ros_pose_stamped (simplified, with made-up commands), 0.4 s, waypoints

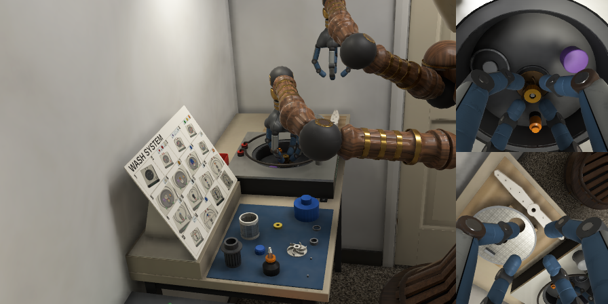R 462 -401 1108, 0 0 -100, 10 100 0, 55, tips 0 -37 179, 37 0 179, 0 38 179, -37 0 179. L 637 -47 921, 0 0 -100, 45 89 0, 36, tips 0 28 179, 28 0 179, 0 -28 178, -28 0 179. Camera 507 1494 1679, 19 -88 -43, -98 -17 -10
right_pose: {position: {x: 0.4616, y: -0.4011, z: 1.1083}, orientation: {x: -0.049, y: -0.999, z: -0.001, w: 0.001}}
right_gripper: {position: 0.0553}
right_thumb: {thumb_x: 0.0000, thumb_y: -0.0372, thumb_z: 0.1789}
right_index: {index_x: 0.0371, index_y: 0.0001, index_z: 0.1790}
right_middle: {middle_x: -0.0002, middle_y: 0.0376, middle_z: 0.1791}
right_ring: {ring_x: -0.0373, ring_y: 0.0002, ring_z: 0.1790}
left_pose: {position: {x: 0.6365, y: -0.0467, z: 0.9213}, orientation: {x: -0.232, y: -0.973, z: 0.002, w: 0.002}}
left_gripper: {position: 0.0359}
left_thumb: {thumb_x: 0.0000, thumb_y: 0.0277, thumb_z: 0.1789}
left_index: {index_x: 0.0282, index_y: 0.0000, index_z: 0.1788}
left_middle: {middle_x: 0.0002, middle_y: -0.0279, middle_z: 0.1783}
left_ring: {ring_x: -0.0276, ring_y: 0.0003, ring_z: 0.1786}

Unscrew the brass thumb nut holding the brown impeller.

right_pose: {position: {x: 0.4615, y: -0.4009, z: 1.1081}, orientation: {x: -0.049, y: -0.999, z: 0.000, w: 0.001}}
right_thumb: {thumb_x: 0.0000, thumb_y: -0.0373, thumb_z: 0.1789}
right_index: {index_x: 0.0372, index_y: 0.0000, index_z: 0.1789}
right_middle: {middle_x: -0.0002, middle_y: 0.0377, middle_z: 0.1791}
right_ring: {ring_x: -0.0374, ring_y: 0.0002, ring_z: 0.1789}
left_pose: {position: {x: 0.6364, y: -0.0456, z: 0.9200}, orientation: {x: -0.577, y: -0.817, z: 0.000, w: 0.001}}
left_thumb: {thumb_x: 0.0000, thumb_y: 0.0278, thumb_z: 0.1789}
left_index: {index_x: 0.0280, index_y: 0.0001, index_z: 0.1788}
left_middle: {middle_x: 0.0003, middle_y: -0.0280, middle_z: 0.1783}
left_ring: {ring_x: -0.0272, ring_y: 0.0003, ring_z: 0.1792}
